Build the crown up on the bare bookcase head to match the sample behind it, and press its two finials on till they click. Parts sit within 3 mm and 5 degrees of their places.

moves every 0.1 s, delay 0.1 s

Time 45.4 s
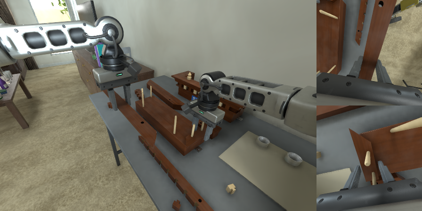C533 R539599348500600499441500581048e567534282 L470566348500600499420500441036e408516315 E524533

R500477500 L528510530501501500500
R500471500 L530510532e537496517
R502468499 L530510531
R507471496500498500500e506480495 L528510530
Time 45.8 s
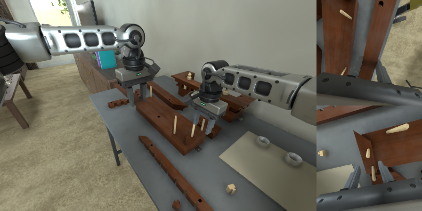C533 R539588348500600499441500581048e567528282 L482571361500600500419500441036e424516322 E524533

R514477492500497500500 L527510529
R523485488500495500500 L522509524
R531491483500493500500 L516509517
R536496480500492500500 L510507510
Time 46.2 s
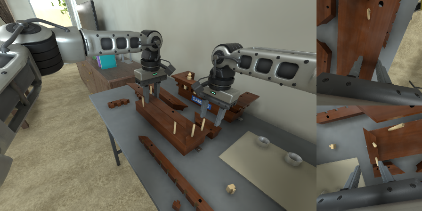C533 R547579344500600500436500577048e578522277 L493575372500600500419500441036e438519326 E524533

R539498479500491500500 L505504505
R540500478500491500500
R540500478500491500500 L500500501
R540499479500492500500
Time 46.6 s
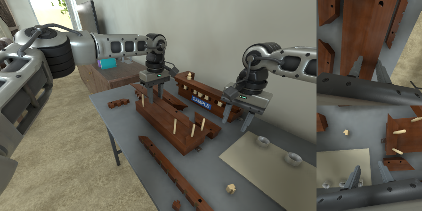C533 R564578334500600500427500568048e595521266 L495577374500600500419500441036e440519327 E524533

R540499479500492500500
R535500481500492500500
R529500484499493499500
R521499489499496499500
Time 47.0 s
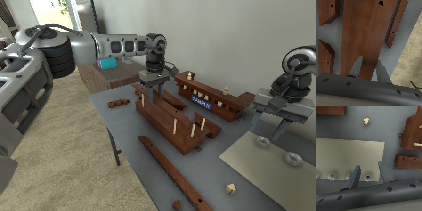C533 R580578325499600501419499558048e605522256 L495577374500600500419500441036e440519327 E524533

R513500493500498500500
R506500496500499500500
hold
hold
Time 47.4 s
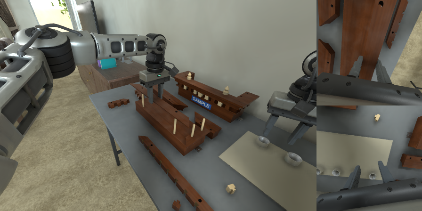C533 R585578323500600500417500556048e607522254 L495577374500600500419500441036e440519327 E524533

hold
L500501500
L499503500500499500500
L498505500
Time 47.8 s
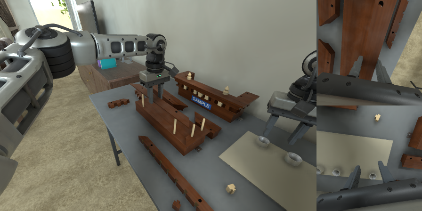C533 R585578323500600500417500556048e607522254 L495577374500600500419500441036e440520327 E524533

L499506499
L499506499499500500500
L499505499
L499506499
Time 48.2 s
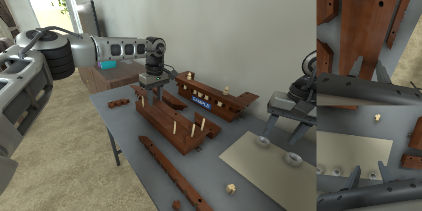C533 R585578323500600500417500556048e607522254 L494580374500600500419500441036e439521327 E524533

L499506499
R500500500 L499506500
L499506500
L499506499
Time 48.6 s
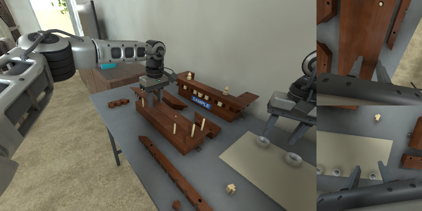C533 R585578323500600500417500556048e607522254 L494582374500600500419500441036e440522328 E524533

L499506499
L499506500
L499506500
L499505499
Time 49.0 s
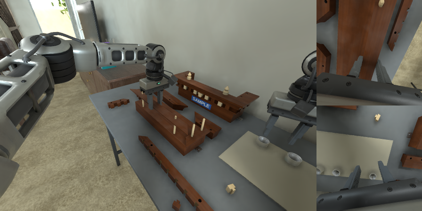C533 R585578323500600500417500556048e607522254 L494585374500600500419500441036e440523328 E524533

L499505499
L499505500
L499506500
L499506500
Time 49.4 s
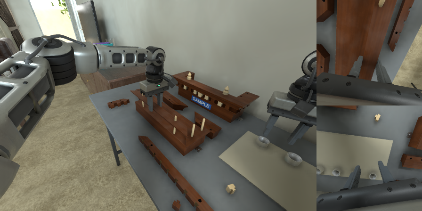C533 R585578323500600500417500556048e607522254 L494587374500600500419500441036e440524328 E524533

L499506499
L499505499
L499505500
L499506500
